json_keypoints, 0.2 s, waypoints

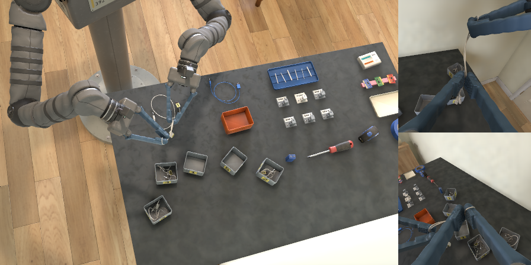R 644 -164 1154, 72 51 -47, 58 -82 0, 0. L 592 -90 1091, 56 -71 -43, -78 -62 0, 0. Camera 941 -390 2226, -22 28 -93, 60 80 10
{"right": {"points": [557.5, -224.7, 1209.5, 638.5, -155.4, 1153.5, 650.0, -171.7, 1153.5]}, "left": {"points": [524.1, -4.5, 1142.2, 583.8, -95.8, 1091.2, 599.5, -83.3, 1091.2]}}

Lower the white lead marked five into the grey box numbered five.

{"right": {"points": [565.8, -238.0, 1144.6, 647.0, -168.9, 1088.5, 658.5, -185.3, 1088.6]}, "left": {"points": [518.3, 0.4, 1123.4, 583.4, -95.4, 1090.3, 598.9, -82.8, 1090.4]}}
